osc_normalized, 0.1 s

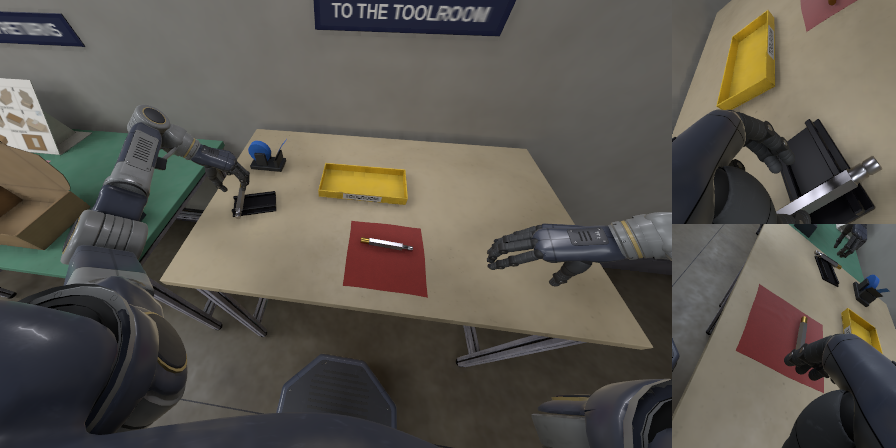R 357 -335 150, 1 6 -100, 18 98 6, 96, tips 15 -12 123, 21 106 124, 4 106 125, -13 107 122, -28 104 102. L 563 399 88, 1 -5 -100, -30 95 -5, 42, tips 15 -18 125, 24 -75 125, 6 -75 126, -10 -40 66, -21 -39 59. Base. Head 9 53. Camera 107 11 569, 60 9 -80, 15 -99 0

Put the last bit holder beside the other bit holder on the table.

[0.000, 0.000, 0.000, 0.000, 0.000, 0.000, -1.00, 0.000, 0.000, 0.000, 0.000, 0.000, 0.000, 0.000, 0.000, 0.000, 0.000, 0.000, 0.000, 0.000, 0.000, 0.000, 0.000, 0.000, -0.036, 0.000, 0.000, 0.000, 0.12, 0.000, 0.000, 0.000, 0.000, 0.000, 0.000, 0.000, 0.000, 0.000, 0.000, 0.000, 0.000, 0.000, 0.000, 0.000, 0.000, 0.000, 0.000, 0.000, 0.000]
